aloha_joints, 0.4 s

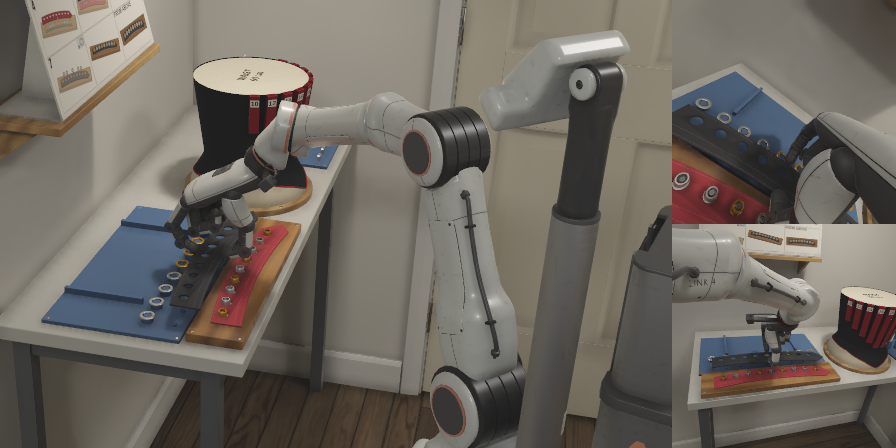R joints 31 16 95 24 54 -82, 658 -224 33, 2 0 -100, 96 28 2, 27, tips 24 33 156, 23 99 157, 9 63 89, -14 60 80, -31 59 72. Torso joints 279. Base. Camera -259 1199 955, 38 -81 -45, -89 -45 6
[0.533, 0.278, 1.662, 0.414, 0.941, -1.439, 0.19, 0.024, 0.033, 0.156, 0.023, 0.099, 0.157, 0.009, 0.063, 0.089, -0.014, 0.060, 0.080, -0.031, 0.059, 0.072, 0.279, 0.000, 0.000, 0.000]

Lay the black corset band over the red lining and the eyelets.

[0.621, 0.190, 1.784, 0.430, 0.986, -1.555, 0.08, 0.024, 0.044, 0.152, 0.025, 0.087, 0.153, 0.009, 0.063, 0.089, -0.015, 0.061, 0.080, -0.031, 0.059, 0.072, 0.279, 0.000, 0.000, 0.000]
